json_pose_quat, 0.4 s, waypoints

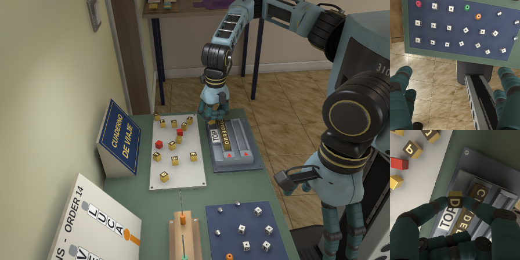R 399 -254 947, 1 0 -100, -97 -26 -1, 15, tips 19 -15 131, 19 16 131, -19 -19 81, -19 12 105. L 360 241 1091, 0 0 -100, 0 -100 0, 112, tips 19 66 131, 19 -66 131, -19 -66 131, -19 66 131. Base. Camera 607 480 1504, -15 -77 -62, -98 21 -3
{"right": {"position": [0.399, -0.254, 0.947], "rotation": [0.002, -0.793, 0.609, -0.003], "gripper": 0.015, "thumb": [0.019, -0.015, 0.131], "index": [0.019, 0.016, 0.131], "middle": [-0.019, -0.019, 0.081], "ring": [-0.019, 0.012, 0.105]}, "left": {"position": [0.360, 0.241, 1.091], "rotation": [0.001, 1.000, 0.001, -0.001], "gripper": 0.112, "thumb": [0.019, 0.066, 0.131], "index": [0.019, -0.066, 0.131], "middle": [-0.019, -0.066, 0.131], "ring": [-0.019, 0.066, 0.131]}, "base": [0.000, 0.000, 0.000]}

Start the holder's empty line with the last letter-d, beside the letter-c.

{"right": {"position": [0.319, -0.260, 0.948], "rotation": [-0.003, -0.663, 0.749, 0.001], "gripper": 0.000, "thumb": [0.019, -0.011, 0.130], "index": [0.019, 0.008, 0.128], "middle": [-0.019, -0.022, 0.085], "ring": [-0.019, 0.020, 0.095]}, "left": {"rotation": [0.000, 1.000, 0.001, -0.001]}}
